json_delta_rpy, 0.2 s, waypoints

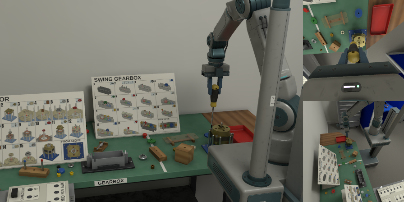R 482 79 275, -6 0 -100, 2 -100 0, 31. Base. Camera -1018 715 846, 91 -21 -36, -22 -97 2

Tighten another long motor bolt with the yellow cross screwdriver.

{"arm": {"position": {"x": -0.5, "y": 2.4, "z": 0.9}, "rotation": {"roll": -0.1, "pitch": 0.0, "yaw": 29.1}, "grip": 0.20}}
